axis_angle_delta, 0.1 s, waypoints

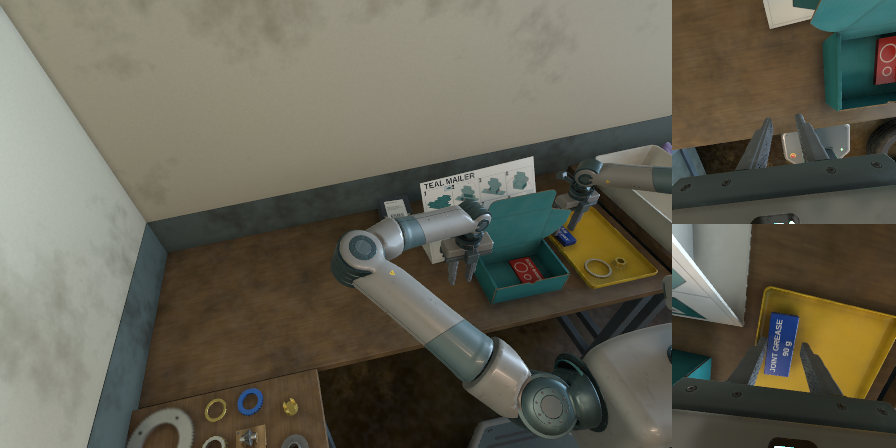R 683 -296 33, 0 0 -100, 9 -100 0, 57. L 484 194 162, 0 0 -100, 0 -100 0, 39. Base. Camera -129 569 1101, 71 -4 -71, -17 -98 -11

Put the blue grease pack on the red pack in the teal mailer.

right position: 0.0 -0.2 0.0; rotation: -0.07 0.15 0.99 0.3; gripper: 5.7
left position: 0.0 0.0 0.0
base: 0.0 -0.1 0.0
